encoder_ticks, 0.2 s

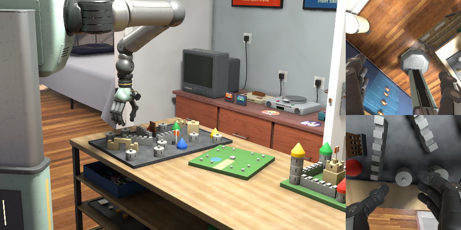R joints 94 42 -123 106 -59 -6 8, 472 -239 85, 0 1 -100, -81 59 0, 51, tips 0 -35 145, 23 34 147, 0 34 147, -23 34 147. L joints 143 38 -130 108 -76 36 -120, 499 254 424, 0 0 -100, 0 -100 0, 126, tips 0 76 145, 23 -74 147, 0 -74 147, -23 -74 147. Torso joints 857. Base. Camera -1348 -641 613, 96 10 -26, 11 -99 1
3114,2527,644,3260,1377,1980,2138,51,0,-35,145,23,34,147,0,34,147,-23,34,147,3672,2483,571,3274,1188,2461,681,126,0,76,145,23,-74,147,0,-74,147,-23,-74,147,857,0,0,2048

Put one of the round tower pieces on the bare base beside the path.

3078,2516,639,3233,1404,1961,2124,52,0,-36,145,23,34,147,0,34,147,-23,34,147,3672,2483,571,3274,1188,2461,681,126,0,76,145,23,-74,147,0,-74,147,-23,-74,147,857,0,0,2048
